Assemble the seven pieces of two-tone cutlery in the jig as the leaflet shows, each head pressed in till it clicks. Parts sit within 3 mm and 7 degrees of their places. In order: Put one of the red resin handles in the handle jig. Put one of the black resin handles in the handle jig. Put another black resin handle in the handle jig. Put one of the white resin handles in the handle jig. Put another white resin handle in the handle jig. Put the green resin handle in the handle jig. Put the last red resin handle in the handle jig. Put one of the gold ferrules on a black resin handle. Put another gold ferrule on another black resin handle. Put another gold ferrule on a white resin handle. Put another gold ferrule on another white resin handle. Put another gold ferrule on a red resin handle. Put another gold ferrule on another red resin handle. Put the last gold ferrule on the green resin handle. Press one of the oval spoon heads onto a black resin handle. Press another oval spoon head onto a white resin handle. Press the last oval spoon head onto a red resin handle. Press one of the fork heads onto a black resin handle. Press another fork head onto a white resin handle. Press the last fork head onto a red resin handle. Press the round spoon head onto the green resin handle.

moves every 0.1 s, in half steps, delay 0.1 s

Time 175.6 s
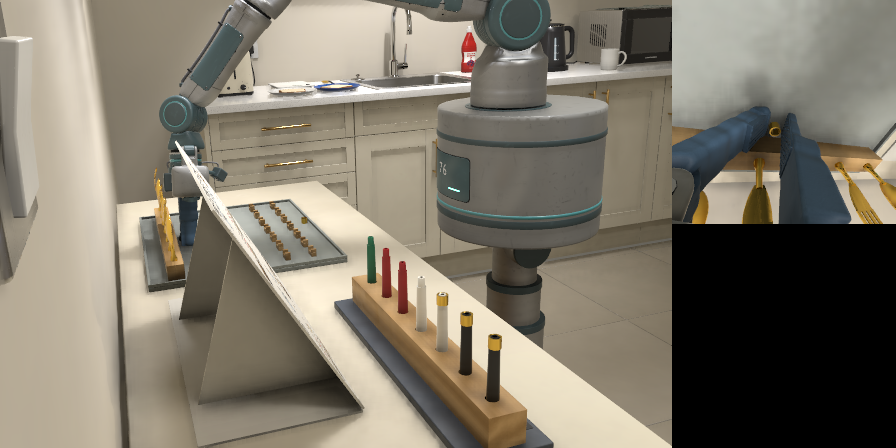C518 R421610570498597476529478407019e490480589

hold
hold
hold
R502496499
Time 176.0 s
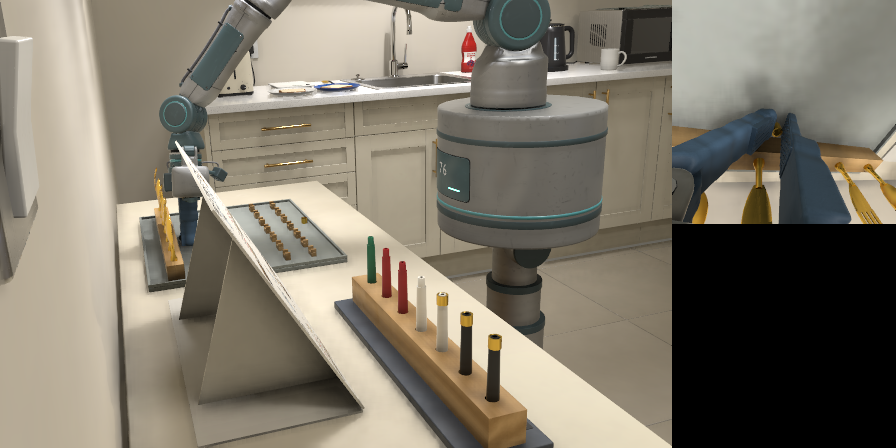C518 R421610570498597477529478407012e490480589

R502486499
R502476499
R502470501
R502470501
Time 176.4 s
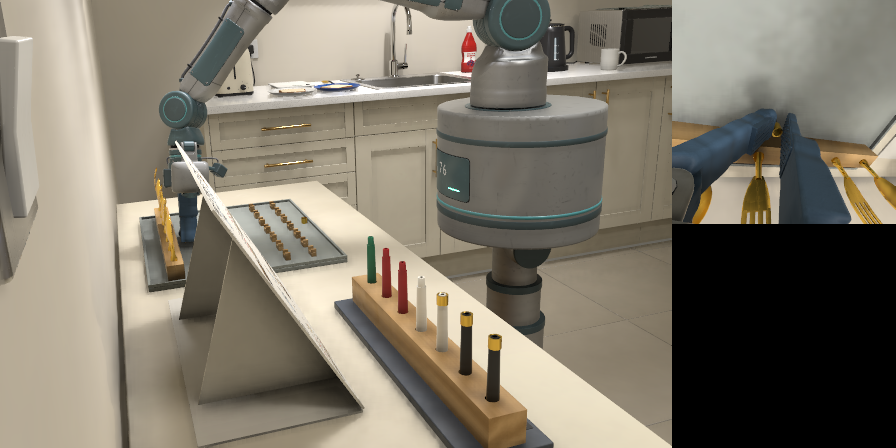C518 R421607569498597477529478407012e491478589

R502480499
hold
hold
hold
R509486490
